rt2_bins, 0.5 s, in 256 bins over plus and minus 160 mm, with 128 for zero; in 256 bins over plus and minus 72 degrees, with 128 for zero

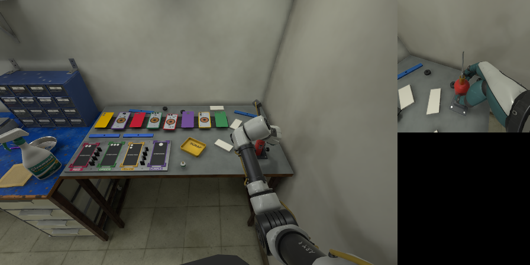R 566 -439 133, 54 -8 -84, -17 -99 -2, 44, tips 15 17 125, 23 75 125, 6 76 125, -10 41 65, -21 39 59. Base. Head -13 42. Camera 83 -22 682, 71 -16 -69, -22 -98 0

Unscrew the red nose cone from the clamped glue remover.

0 128 130 129 127 128 72 196 128 135 128 128 124 128 128 124 128 128 128 128 128 128 128 128 128 128 128 128
